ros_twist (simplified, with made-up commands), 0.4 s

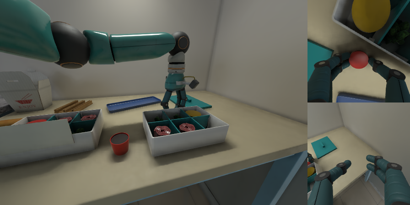R 532 -145 173, 81 16 -56, 19 -98 -1, 36, tips 0 -27 145, 12 26 147, -12 26 146. L 556 184 16, 1 0 -100, -96 30 -1, 43, tips 0 31 145, 12 -28 146, -12 -29 146. Base. Head 32 20. Camera 187 49 195, 80 49 -35, 53 -85 0

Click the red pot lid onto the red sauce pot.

right_twist: {linear: {x: 0.000, y: 0.000, z: 0.000}, angular: {x: 0.00, y: 0.00, z: 0.00}}
right_gripper: {position: 0.036}
right_thumb: {thumb_x: 0.000, thumb_y: 0.000, thumb_z: 0.000}
right_index: {index_x: 0.000, index_y: 0.000, index_z: 0.000}
right_middle: {middle_x: 0.000, middle_y: 0.000, middle_z: 0.000}
left_twist: {linear: {x: -0.002, y: 0.004, z: 0.104}, angular: {x: 0.00, y: 0.00, z: 0.00}}
left_gripper: {position: 0.028}
left_thumb: {thumb_x: 0.000, thumb_y: 0.000, thumb_z: 0.000}
left_index: {index_x: 0.000, index_y: 0.000, index_z: 0.000}
left_middle: {middle_x: 0.000, middle_y: 0.000, middle_z: 0.000}
cmd_vel: {linear: {x: 0.000, y: 0.000}, angular: {z: 0.000}}
head: {pan: 0.00, tilt: 0.00}
